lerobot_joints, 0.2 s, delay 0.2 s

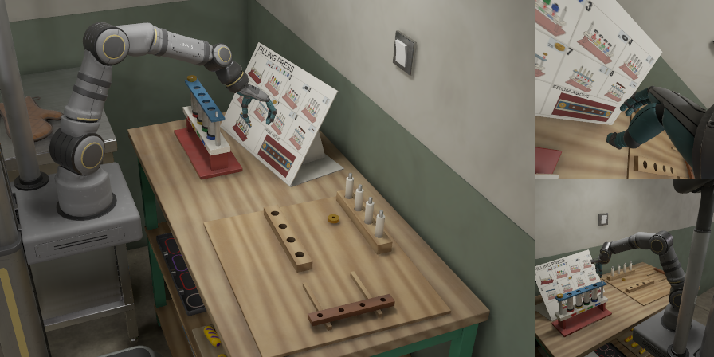R joints -32 20 -18 96 -26 37 56, 562 100 185, 0 0 -100, 92 -39 0, 44, tips 13 11 104, 18 67 106, 4 68 105. Torso joints 581. Base. Camera -38 -1507 1085, 31 78 -54, 93 -37 0
{"j1.pos": -31.7, "j2.pos": 20.1, "j3.pos": -18.1, "j4.pos": 96.3, "j5.pos": -26.4, "j6.pos": 37.5, "j7.pos": 56.4, "grip.pos": 55, "thumb_x.pos": 12.6, "thumb_y.pos": 10.9, "thumb_z.pos": 104.3, "index_x.pos": 18.3, "index_y.pos": 67.2, "index_z.pos": 105.5, "middle_x.pos": 3.8, "middle_y.pos": 67.9, "middle_z.pos": 104.8, "t1.pos": 581.4, "forward.pos": 0.0, "left.pos": 0.0, "turn_left.pos": 0.0}

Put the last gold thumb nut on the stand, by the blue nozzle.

{"j1.pos": -18.8, "j2.pos": 28.7, "j3.pos": -19.4, "j4.pos": 92.4, "j5.pos": -21.2, "j6.pos": 30.7, "j7.pos": 50.3, "grip.pos": 55, "thumb_x.pos": 12.8, "thumb_y.pos": 11.0, "thumb_z.pos": 104.3, "index_x.pos": 18.2, "index_y.pos": 67.1, "index_z.pos": 105.5, "middle_x.pos": 3.8, "middle_y.pos": 68.0, "middle_z.pos": 104.8, "t1.pos": 581.4, "forward.pos": -0.1, "left.pos": 0.1, "turn_left.pos": 0.0}
